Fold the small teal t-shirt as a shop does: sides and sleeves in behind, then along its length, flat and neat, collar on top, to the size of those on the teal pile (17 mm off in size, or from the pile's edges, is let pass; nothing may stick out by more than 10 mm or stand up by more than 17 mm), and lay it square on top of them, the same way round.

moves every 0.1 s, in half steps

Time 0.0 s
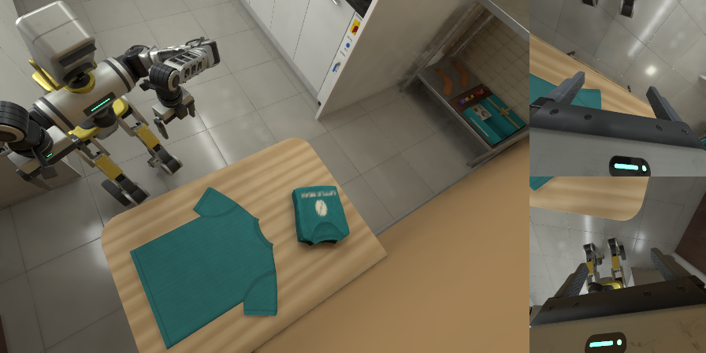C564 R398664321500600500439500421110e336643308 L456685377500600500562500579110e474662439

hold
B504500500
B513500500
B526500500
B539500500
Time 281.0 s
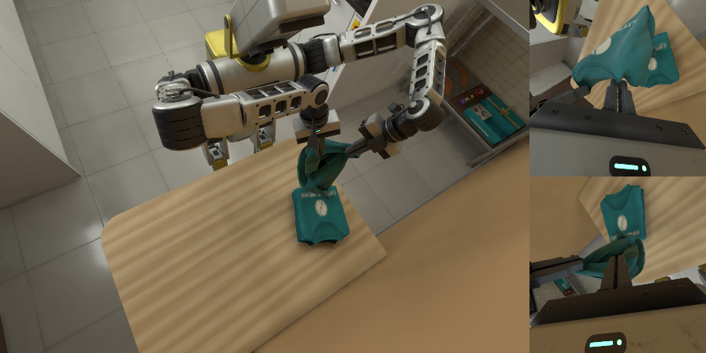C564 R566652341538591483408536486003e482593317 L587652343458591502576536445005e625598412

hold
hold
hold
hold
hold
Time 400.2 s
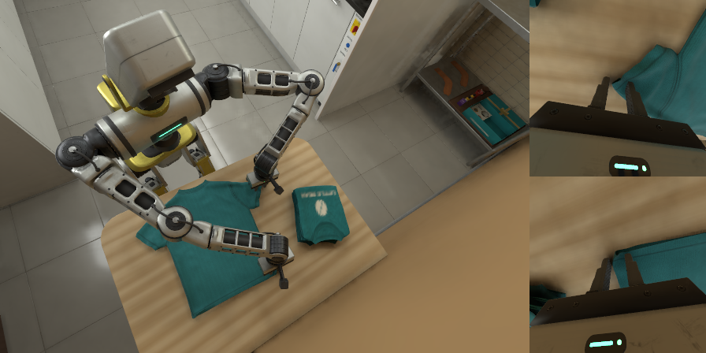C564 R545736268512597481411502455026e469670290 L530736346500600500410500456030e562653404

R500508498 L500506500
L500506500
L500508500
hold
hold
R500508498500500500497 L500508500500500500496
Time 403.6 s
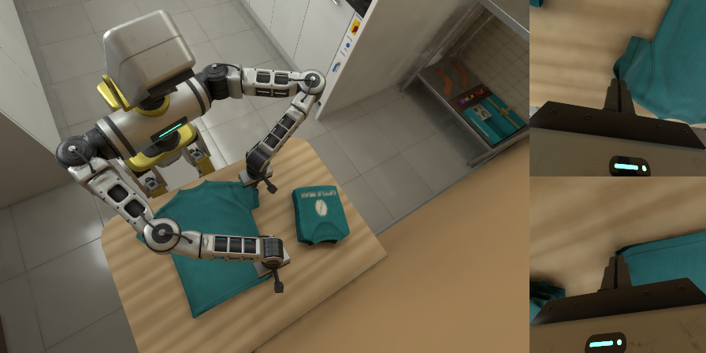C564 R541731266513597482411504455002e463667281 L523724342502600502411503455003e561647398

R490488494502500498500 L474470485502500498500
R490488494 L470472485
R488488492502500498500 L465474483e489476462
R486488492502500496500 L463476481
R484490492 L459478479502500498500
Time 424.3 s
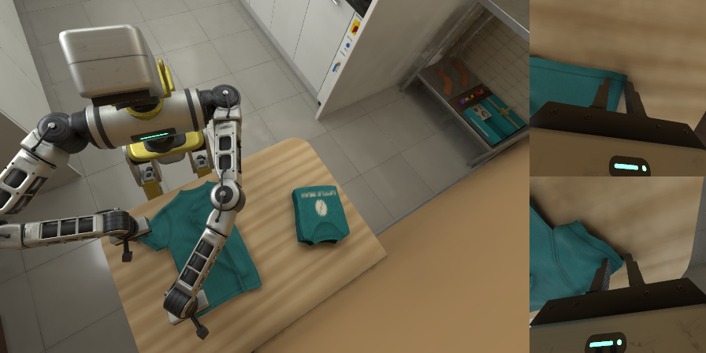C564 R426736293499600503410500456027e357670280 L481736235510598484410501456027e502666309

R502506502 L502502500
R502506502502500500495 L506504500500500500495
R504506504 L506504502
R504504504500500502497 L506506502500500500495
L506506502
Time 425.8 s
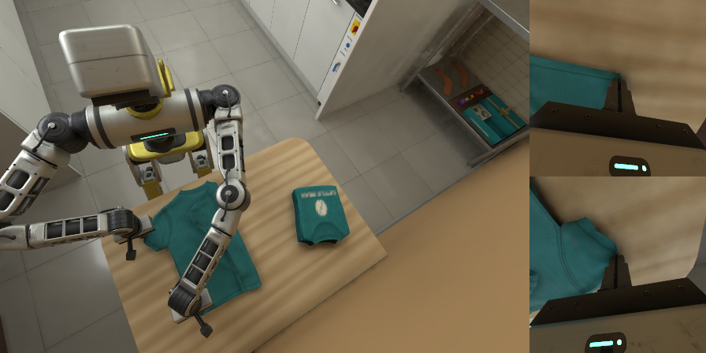C564 R429736294498600503410500456002e360670278 L483736236509598484410501456004e506666309

hold
hold
R500502500 L500506498
R498500500 L498502496500498498500
R498496500500498500500 L496498496
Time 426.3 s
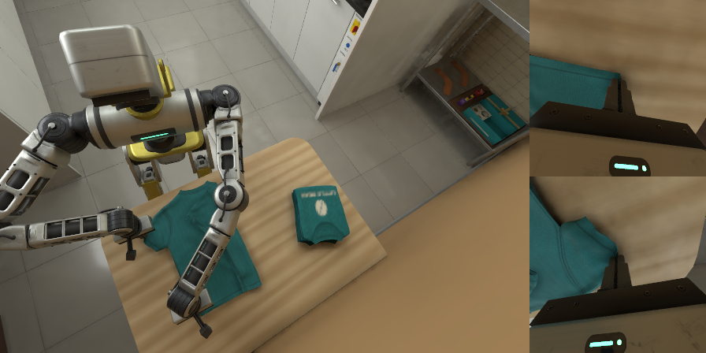C564 R428736294498600503410500456002e359670279 L483736235510598484411502455004e504666309

R498494500 L494496494
R498494500 L494494494
R498494500 L494494496
hold
hold
L500500500
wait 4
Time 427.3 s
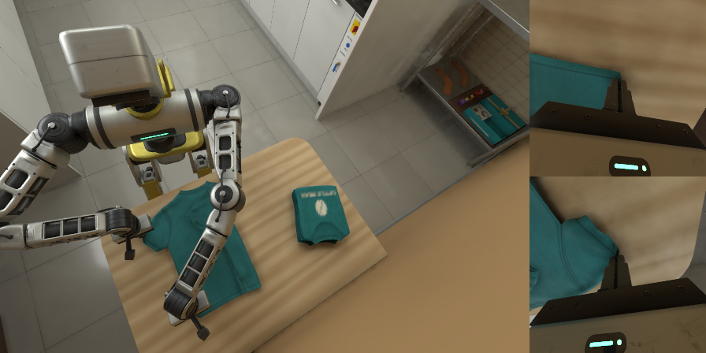C564 R428735295498600503411500455002e359669279 L481735234510598484411502455004e502665308

hold
hold
R502492500 L500496500500502502500
R504482500500502502500 L500490500498502502500
R504476502 L502488500
R504474504 L502490500
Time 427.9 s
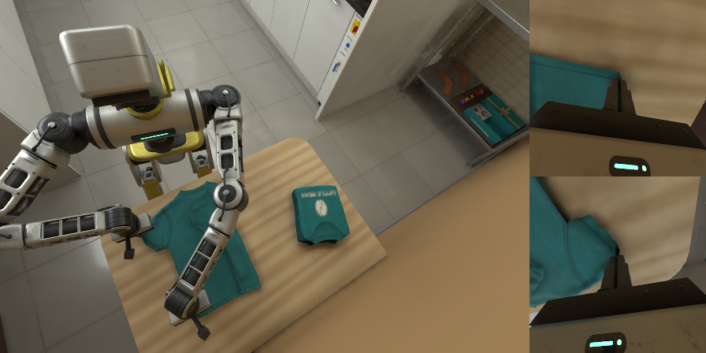C564 R429731295498600503410499456002e360668278 L482733234509598483410501456004e504664309

R508472504 L502488502500500502500
R510470504500500502500 L504486502
R512470506 L506488502
R516470508 L506488504
R520470509498500502500 L506488504498500502500
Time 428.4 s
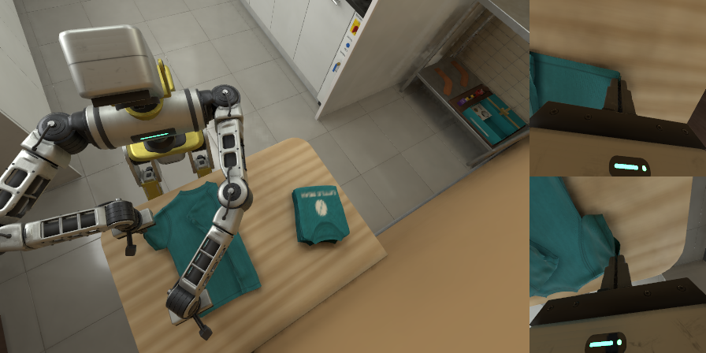C564 R432722296497600503410498456002e364665276 L483730235508598483410500456004e507662309

R524470511 L508486504
R528470513 L512488506
R530472515 L512488506
R533474517 L512488506500500502500
R537476521500500502500 L514488508
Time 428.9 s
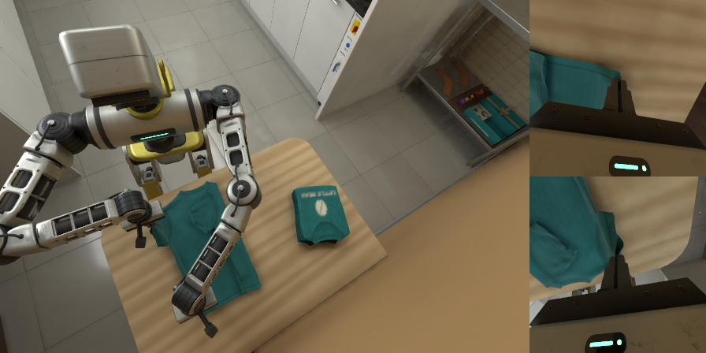C564 R441715301496600502410497456002e375661272 L486726236507598482410498456004e513659310

R541476521498500502500 L516490508
R545478521 L516492508
R547484523 L516494508498500502500
R547488525500500502500 L518494509
R549490525e566484504 L518496509
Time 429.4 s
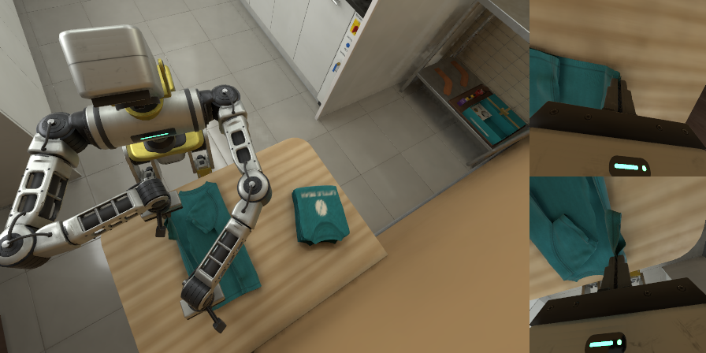C564 R453710307493600501410495456002e392658271 L491724239506598481410496456004e520657312

R551492525 L518498509500500502500
R551498525498500500500 L518500509
R551502525 L518500509
R549504525 L518500509498500502500
R547508525500500502500 L518504509
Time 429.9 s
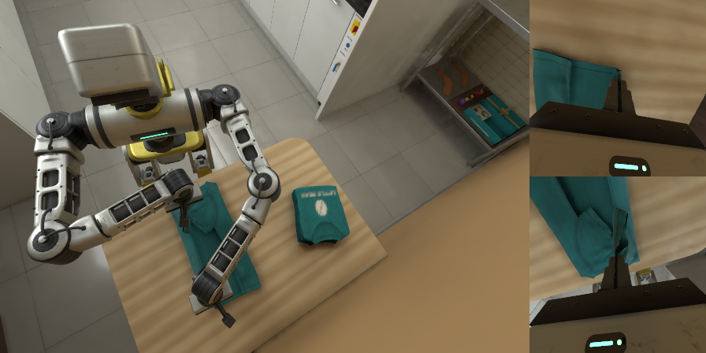C564 R467710314493600500410493456002e409656273 L496724241504598480410495456004e526656314

R547512525 L518506507
R545516523 L516506508
R541518521498500500500 L516508508500500502500
R539520519 L514508508
R536522517 L512510506498500502500
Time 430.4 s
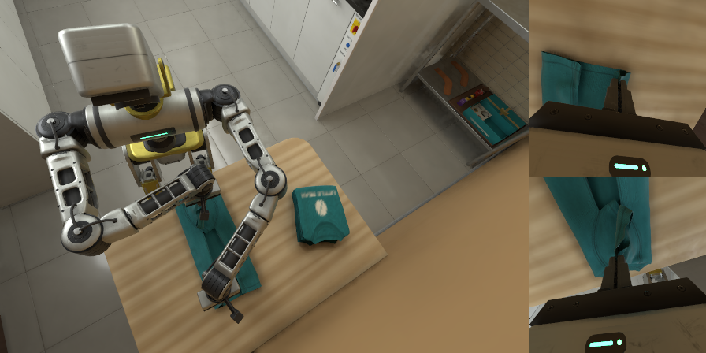C564 R479715320491600499411492456002e423658279 L500726243503598480411493456004e531657317

R532524515500500500500 L512510506
R526526515 L512510506
R524528513500500502500 L510510504
R520526511 L506512504500500502500
R518526507498500500500 L506512504
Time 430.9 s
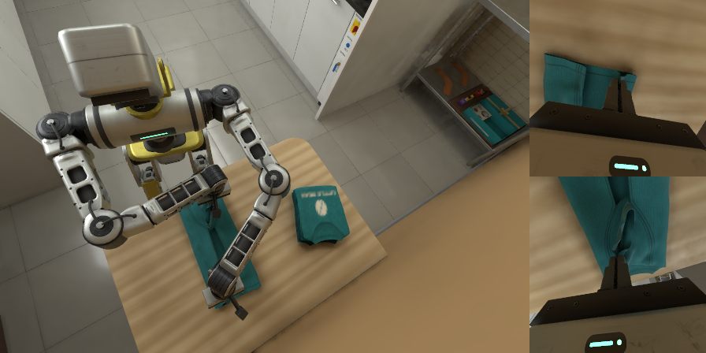C564 R485721323490599499411491456002e431662283 L503729245502598479411493456004e533658318

R514528506 L506510502498500502500
R510526506 L504510502
R508526504500500502500 L502512502
R506524504 L502510502
R504522502 L502508500
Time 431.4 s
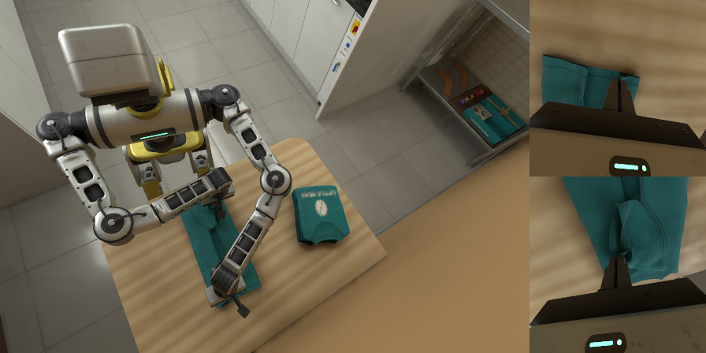C564 R488729324489599498411489456002e434666286 L504732245501598478411491456004e535660319

R502520500 L500508500
R500512500
L500502500
hold
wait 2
R502500502500500498500 L500500500502498498500
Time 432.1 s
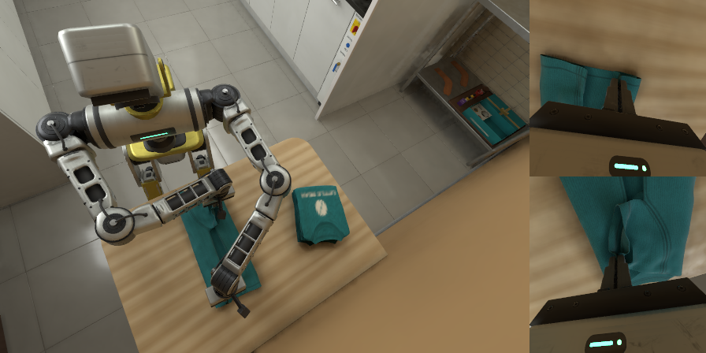C564 R489731324489599498411490456002e434667286 L504733245501598479411492456004e534660319

R504500502502498494500 L502500502504498496500
R506500502504498492500 L502500502504500494500
R506500502504500492500 L504500500504500492500
R506500504504500492500 L504500500504500492500
R504500502504500492500 L502500500504500492500
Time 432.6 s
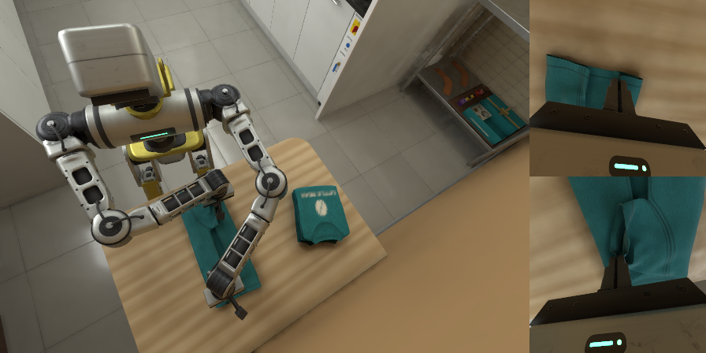C564 R490731325497600501411498455002e432668285 L504733245508598482410499455004e532660317

R504500502504500496500
hold
R500500500
hold
hold
hold
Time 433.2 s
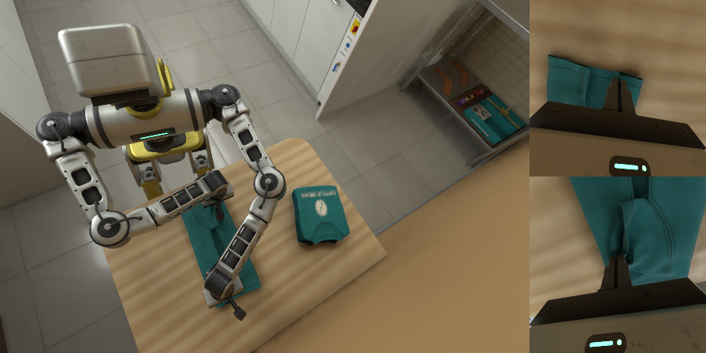C564 R490731325498600503411499455002e431668284 L505733245509598483411501455004e531659317

R504500502500502500510 L504498504502500500510
R508500504500502498518 L508498506502500500517
R508500506 L510498506
R508498504500500500507 L508498504500500500507
R508498504 L508498504
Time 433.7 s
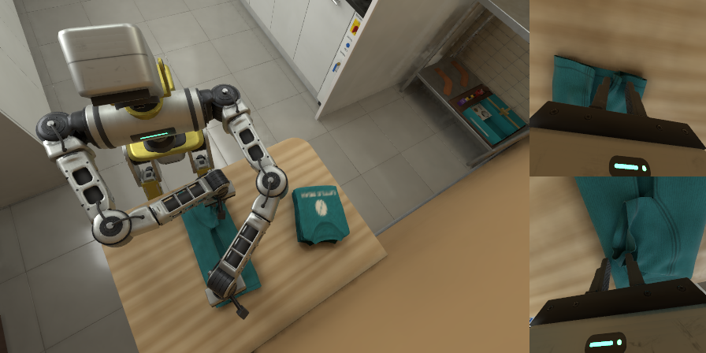C564 R492731326498600503410500456027e433668285 L506732246509598484411501455028e532659318

R506500502 L506500504
R504500502 L504500502
hold
R504500502 L504500502
R506500504 L508500504
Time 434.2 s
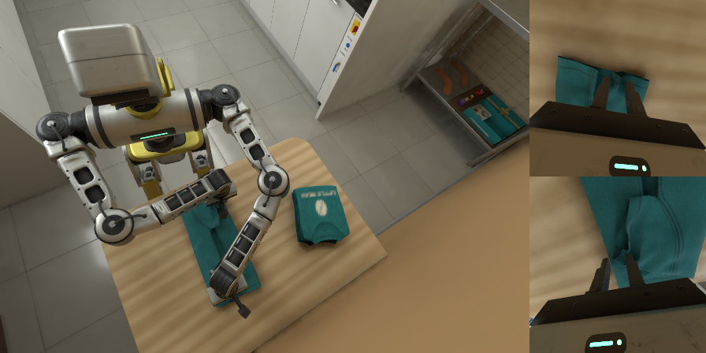C564 R493731326498600503410500456027e434668286 L507732247509598484411501455028e533659318

R508500504 L510500506
R508496504 L510496506
R504486502 L506486502
R500474500 L502474500
R500464500 L500464500
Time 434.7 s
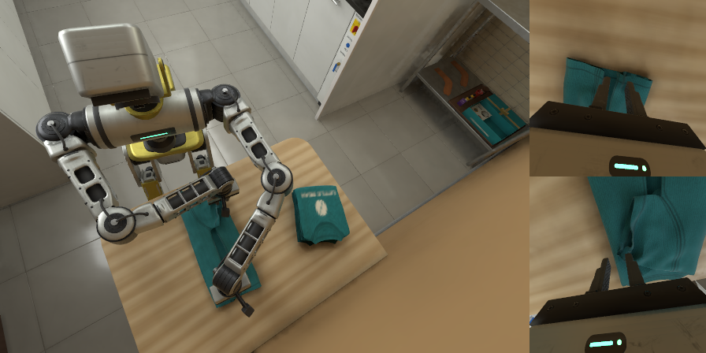C564 R495728327498600503410500456027e435667287 L510729248509598484411501455028e535657320

R500462500 L500462500
R500476500 L500476500
R500492500
L500500500
hold
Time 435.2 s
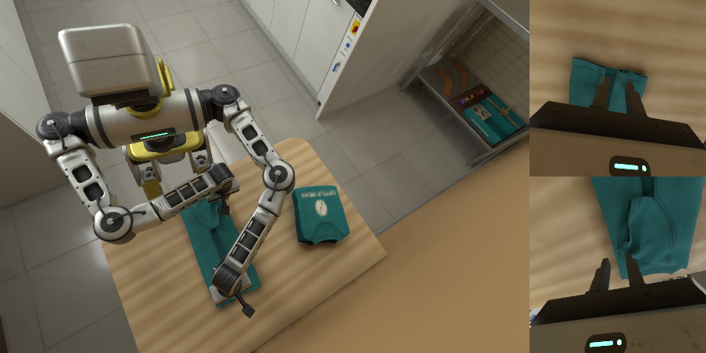C564 R495722327498600503410500456027e435664286 L510724248509598484411501455028e536654320

B500500502
B500500512
B500500528
R502500502 L502500502 B500500542
L504500502 B500500546
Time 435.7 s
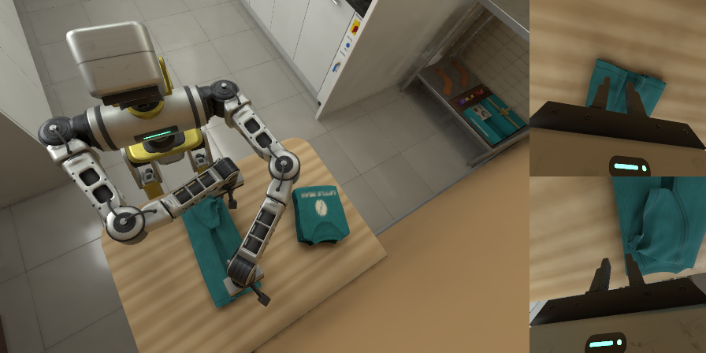C564 R499722333498600503415500448027e442664286 L522724256511598485415501447028e540654328

B500500538
B500500521
L496500500
R498500498 L496500498
hold
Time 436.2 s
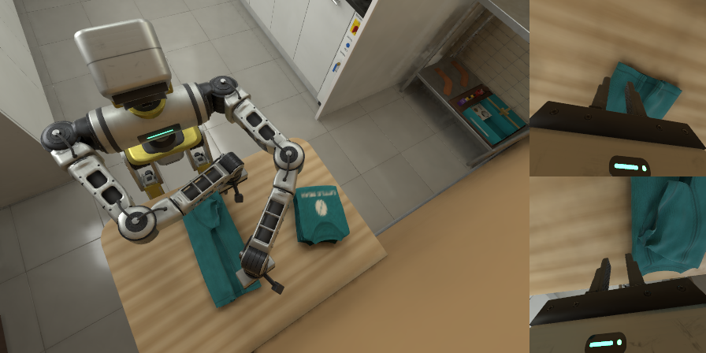C564 R501722336498600502418500443027e449664287 L528724260512598485418501443028e543654335

hold
hold
R493500482500500498494
R485498462498502498489
R481498457498504498500
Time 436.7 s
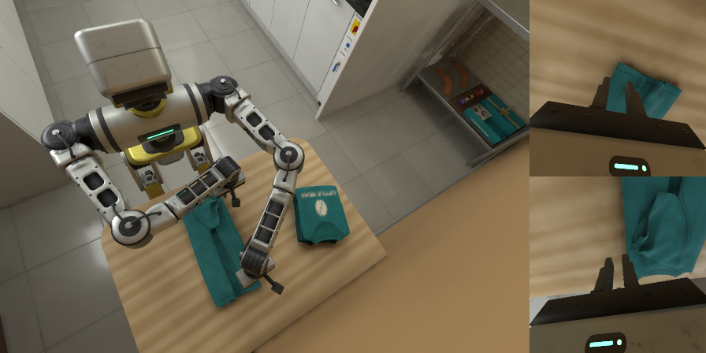C564 R500722332499600502417500444016e446663284 L528724260512598485418501443028e543654335

R481498461498504498497
R479500463498506500500
R475500467498506500500
R473500471498506500500
R471500473498506500500
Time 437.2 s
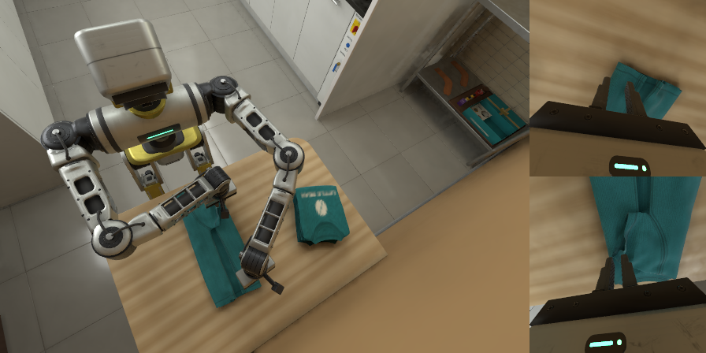C564 R492722322500600500414500448013e437662277 L528724260512598485418501442028e543654335

R465506475500508500500
R461514477500510500500
R465520481500510500500
R474524485500508500500
R486524492
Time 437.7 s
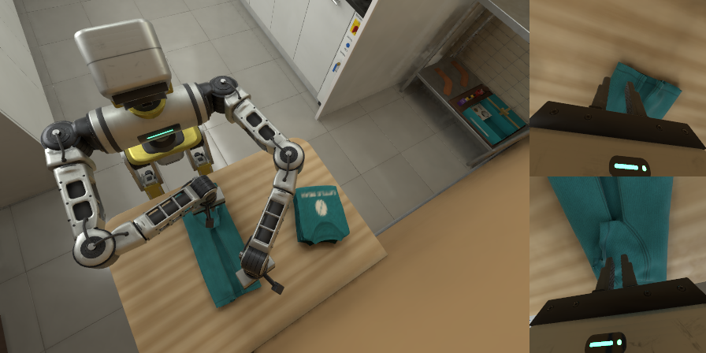C564 R484726317501600500411500455013e428664272 L528724260512598485418501442028e543654335

R496522498
R498518498
R500514498
R504508500
R510504504
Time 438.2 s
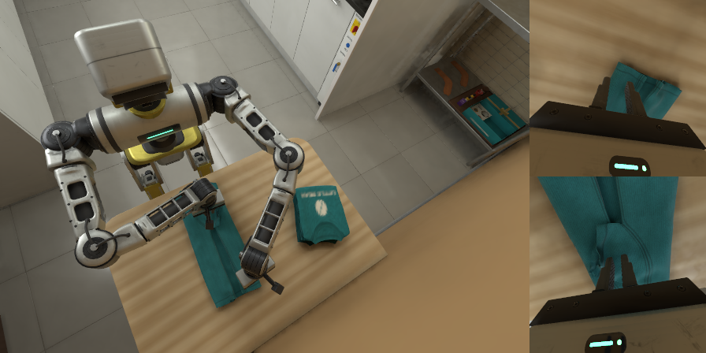C564 R484731316500600500411500455013e427667272 L528724260512598485418501442028e543654335

R514502508
R516502510
R516502508
R514502508
R512504508
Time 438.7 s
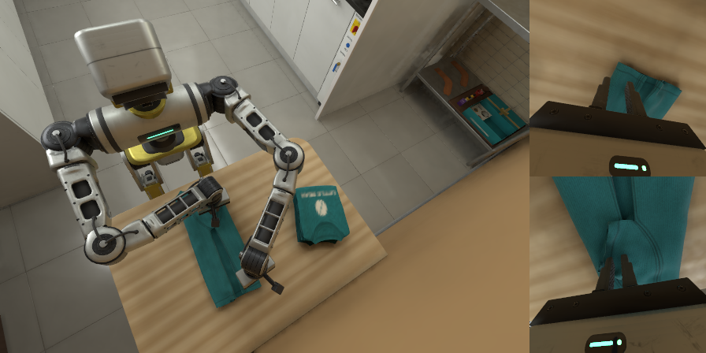C564 R488731319500600500411500455013e431667274 L528724260512598485418501442028e543654335

R510508506
R508512506
R508512504
R506512502500500500497
R502510502
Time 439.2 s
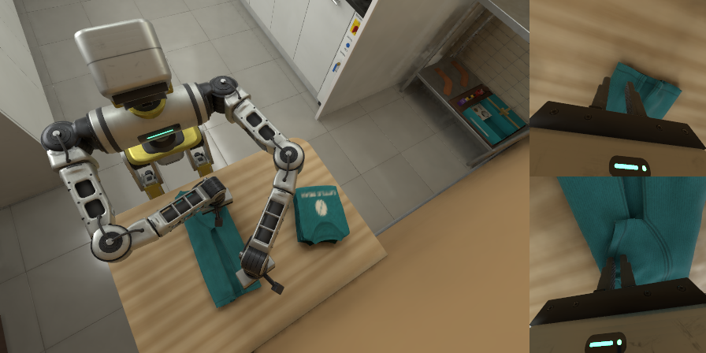C564 R490734320500600500411500455010e434669276 L528724260512598485418501442028e543654335

hold
hold
R500496500
R500492500
R500482500
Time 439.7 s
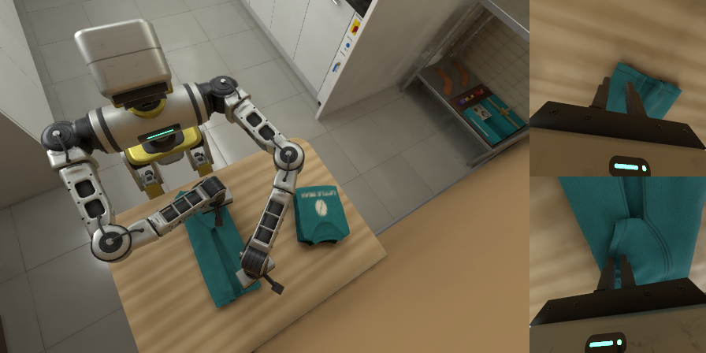C564 R490734320500600500411500455010e434669276 L528724260512598485418501442028e543654335

R500474500
R500466500
R500464500
R498476498
hold
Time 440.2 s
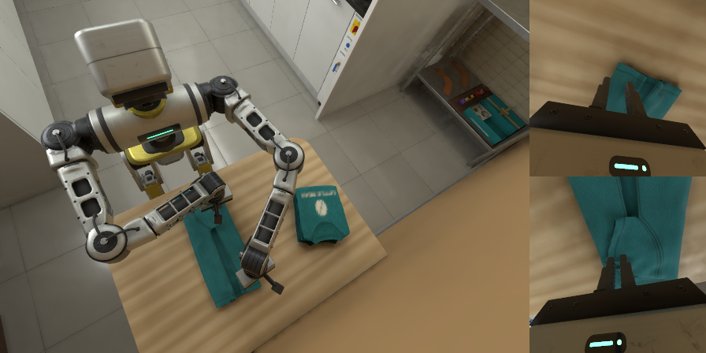C564 R490726320500600500411500455010e433665275 L528724260512598485418501442028e543654335

R500500500
hold
R498498500500502500503 L500498500500502500500
R486484488502508500500 L504492502500510500500
R471468475504516500504 L508484504498516500500
R465468463504520498500 L510484504498522500500
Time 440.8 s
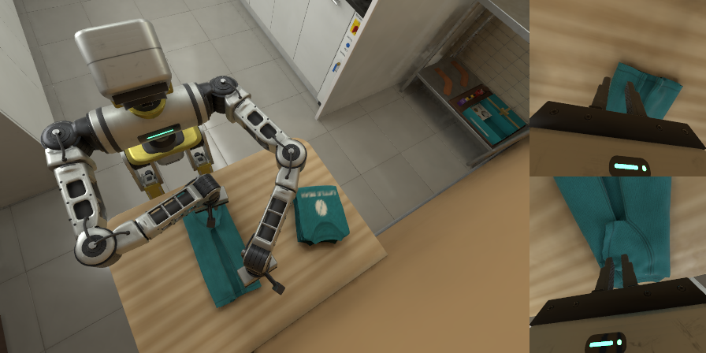C564 R486721316501600502407501463014e429663272 L529722261510598484413501450028e544654337

R465476459504520498500 L512488504498524502500
R467484453504522500500 L510492504498524502500
R470486447506524500500 L510494504498526500500
R472488443506524500500 L508496502498526500500
R474490441506524498503 L508498502498528502500
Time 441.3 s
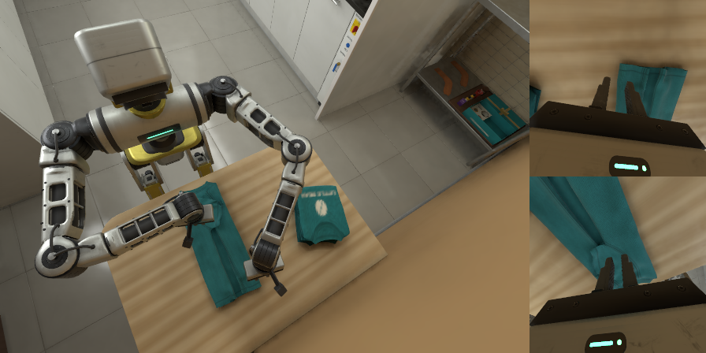C564 R477717302503600506401504484015e413661266 L532720261505598480404499473028e548653340

R478492437506526498500 L508498502498528502500
R482496432504528500500 L508498502498528500500
R486498430504528500500 L508500500498530500500
R488500430506528498500 L506502500498532502500
R492500430506528498500 L504502498496532502500
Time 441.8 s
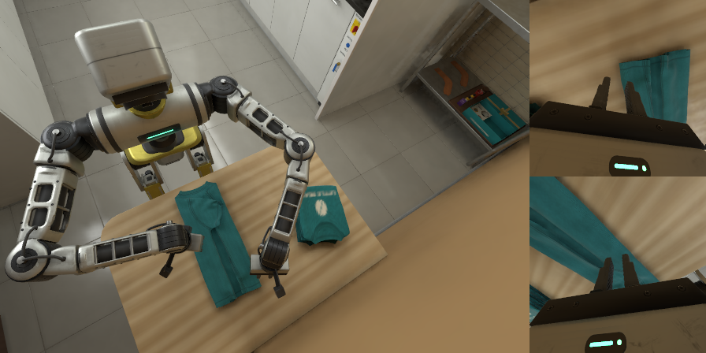C564 R473716283507599511401506511017e399662264 L534720262497597477400498502028e551655343

R496502430506528498504 L504502498496530500500
R500504432506528498500 L504502498498530500500
R502504432506528498503 L502504496498532502500
R506504434504528498500 L500504496498532502500
R510506436504528498500 L500504496498532500500
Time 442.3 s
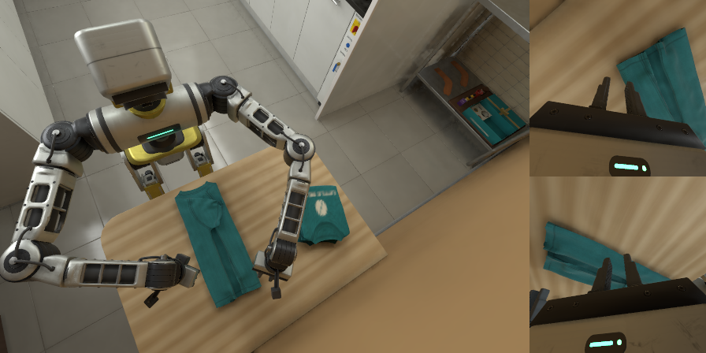C564 R473717266512598513407507535022e394663264 L534720261491597477404497529028e551657344

R514508440506528498500 L496506496498532500500
R518508441506530498500 L496506494496530502500
R522508445506530498503 L496506494496530502500
R525510451504528498500 L496506494498530500503
R527512455504526498500 L494506494498530500500
